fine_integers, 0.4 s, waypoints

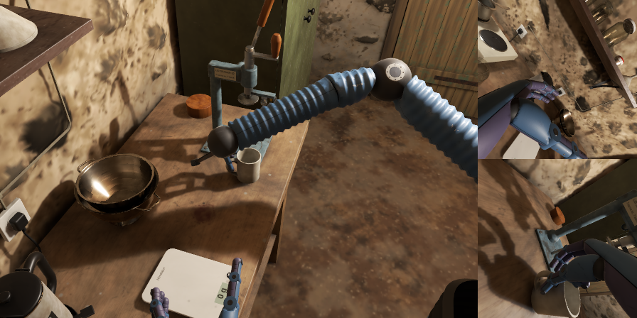R 903 -296 959, -15 -23 -96, 48 -87 13, 35, tips 15 16 144, 23 67 142, 6 66 142, -9 31 70. L 736 309 1283, 56 -82 7, -79 -52 33, 116, tips 15 27 139, 23 -111 142, 6 -111 142, -11 -111 137. Camera 566 615 1864, 23 -70 -68, -95 -32 1
90305,-29635,95852,28490,7034,-3050,3520,1502,1641,14437,2339,6675,14201,596,6645,14238,-881,3137,7034,73567,30886,128308,16087,-5289,14389,11620,1507,2677,13883,2306,-11094,14215,601,-11080,14211,-1054,-11150,13747

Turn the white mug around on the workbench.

90347,-29658,95890,28502,6971,-3063,2779,1502,2091,14437,2339,6325,14201,596,6195,14238,-882,3139,6999,73545,30878,128326,16084,-5312,14393,11620,1505,2676,13883,2307,-11093,14215,601,-11079,14211,-1055,-11149,13747
